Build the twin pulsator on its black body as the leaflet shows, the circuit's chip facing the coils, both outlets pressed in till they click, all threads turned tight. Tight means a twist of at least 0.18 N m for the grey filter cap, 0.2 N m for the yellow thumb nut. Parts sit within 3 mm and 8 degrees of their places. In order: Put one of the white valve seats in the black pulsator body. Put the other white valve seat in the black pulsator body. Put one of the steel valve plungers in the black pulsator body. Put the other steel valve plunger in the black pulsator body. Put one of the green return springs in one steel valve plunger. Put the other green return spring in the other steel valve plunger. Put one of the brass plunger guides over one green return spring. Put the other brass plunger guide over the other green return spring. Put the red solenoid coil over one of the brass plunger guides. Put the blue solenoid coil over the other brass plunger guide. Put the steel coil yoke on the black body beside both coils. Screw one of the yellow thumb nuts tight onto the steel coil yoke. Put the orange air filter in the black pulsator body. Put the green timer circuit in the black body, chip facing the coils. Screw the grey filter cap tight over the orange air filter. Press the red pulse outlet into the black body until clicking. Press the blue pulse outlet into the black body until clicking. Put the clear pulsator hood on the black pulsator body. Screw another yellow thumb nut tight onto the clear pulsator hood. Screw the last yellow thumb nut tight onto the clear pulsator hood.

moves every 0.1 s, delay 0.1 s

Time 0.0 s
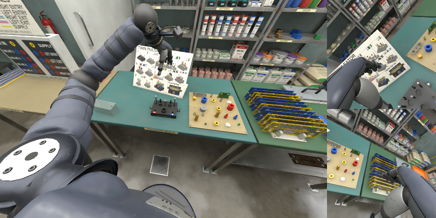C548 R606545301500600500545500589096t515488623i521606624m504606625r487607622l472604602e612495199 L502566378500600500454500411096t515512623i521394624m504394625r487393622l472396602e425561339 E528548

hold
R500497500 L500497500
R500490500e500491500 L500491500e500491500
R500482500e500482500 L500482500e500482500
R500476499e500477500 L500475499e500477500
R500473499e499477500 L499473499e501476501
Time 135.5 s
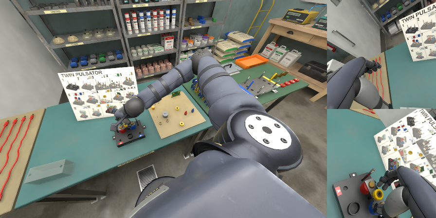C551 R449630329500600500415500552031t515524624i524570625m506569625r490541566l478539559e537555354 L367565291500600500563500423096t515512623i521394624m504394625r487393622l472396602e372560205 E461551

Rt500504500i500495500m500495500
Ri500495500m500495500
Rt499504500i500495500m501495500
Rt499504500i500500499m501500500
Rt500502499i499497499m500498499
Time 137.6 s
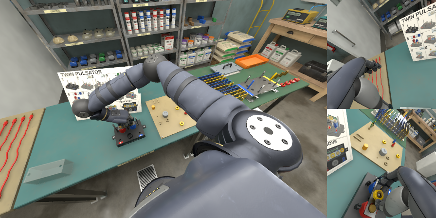C551 R449629330500600500598500518018t512529624i524561625m506564625r490542556l478542551e494554339 L367564291500600500563500423096t515512623i521394624m504394625r487393622l472396602e373559205 E461551

R501500500500555501500
R501500498500555500500t507514497i499496499m499490496r500501500
R500500498499542500500
R500500498499521500500
Rt511514496m500489496
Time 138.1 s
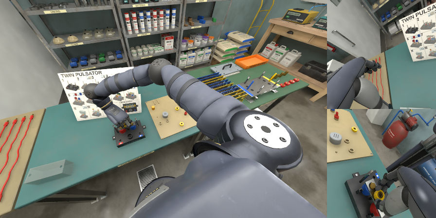C551 R448630330500600500582500443017t511530624i524559625m506565626r490543556l478542551e499558342 L367565291500600500563500423096t515512623i521394624m504394625r487393622l472396602e372560205 E461551

hold
hold
R500500498500506501500t512516495i498496498m499487495
R500500498500514501500i498495498
R500501498500522500500t512516495
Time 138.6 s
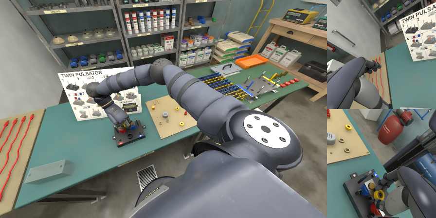C551 R449630330500600500576500435017t512531624i525560625m506565626r490543556l478542551e501559343 L367565291500600500563500423096t515512623i521394624m504394625r487393622l472396602e373560205 E461551

R500500498500526500500
R500500498500518501500
R499500498500507501500
Rt503513496m500486494
Rt502513496
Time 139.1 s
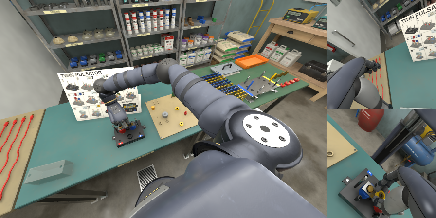C551 R449630330501600500557500418013t520533623i524557624m506565626r490543556l478542551e505560345 L367565291500600500563500423096t515512623i521394624m504394625r487393622l472396602e372560205 E461551

Rt501510498i499498500m500489496
Rt500503499i500499500m499496499
Rt500499500i500501500m499501500
Rt500498500i500502500m500502500
Rt500497500i500504500m500503500
Rt500496500i500505500m500504500
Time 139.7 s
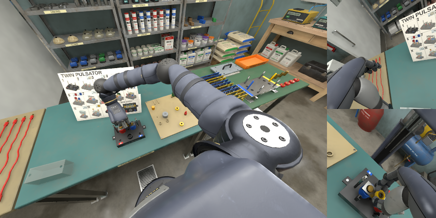C551 R449630330501600500557500418017t520531624i524559624m506568626r490543556l478542551e505559345 L367565291500600500563500423096t515512623i521394624m504394625r487393622l472396602e372560205 E461551

R498500497t500497500
Ri499504500
hold
hold
R501498501i500499500
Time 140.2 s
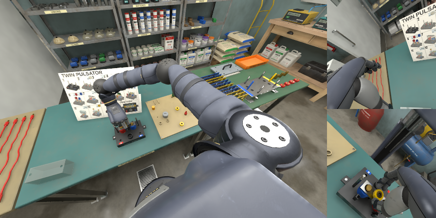C551 R449630330500600500557500418025t520528624i524565624m506571626r490543556l478542551e505560345 L367565291500600500563500423096t515512623i521394624m504394625r487393622l472396602e373560205 E461551

R501488500500499500500
R501476501500496500500
R504469506500486500500t499499500i500503500m500499499r500499502l500499501
R510471512500476500500t497498500i500504500r500498506l501498505
R517484521500471500500t496497501i500504501r500499504l500499504e502483501
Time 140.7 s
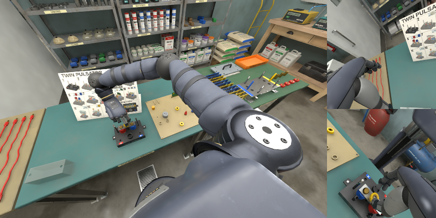C551 R451619333499600500572501431026t519527624i524566624m506570625r490542558l478541552e505553346 L367565291500600500563500423096t515512623i521394624m504394625r487393622l472396602e373560205 E461551

R523500529500471499500i500503501m501499500r500497504l501498504e506483502
R527512535500472499500r500498504l501498503e509488504 Le500503501
R529518536500474499500l501499503e512495505
R528520535500474500500e517502507
R526519534500473500500t499500500r500500502l500500501e518503507
